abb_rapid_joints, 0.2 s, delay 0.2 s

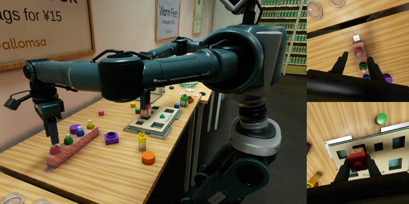R joints 88 1 -95 88 -92 84 -99, 394 86 939, 1 1 -100, 12 -99 -1, 39. L joints 89 65 -94 72 -90 86 -103, 498 484 955, -1 2 -100, 93 -36 -1, 51. Torso joints 413. Base. Camera -37 808 1283, 44 -82 -36, -88 -48 1
T_ROB_R: MoveAbsJ [88.1,0.8,-95.4,88.3,-92.2,83.8,-99.2], vmax, fine, tool0;
T_ROB_R: g_MoveTo 39.3;
T_ROB_L: MoveAbsJ [89.1,64.8,-93.6,72.5,-90.0,86.3,-103.4], vmax, fine, tool0;
T_ROB_L: g_MoveTo 50.7;
Set_torso [413.5];
Set_base [0.0,0.0,0.0];

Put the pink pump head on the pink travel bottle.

T_ROB_R: MoveAbsJ [87.9,1.1,-95.6,88.4,-92.5,83.6,-99.3], vmax, fine, tool0;
T_ROB_R: g_MoveTo 34.4;
T_ROB_L: MoveAbsJ [88.6,64.5,-93.6,72.2,-90.0,85.8,-103.4], vmax, fine, tool0;
T_ROB_L: g_MoveTo 40.7;
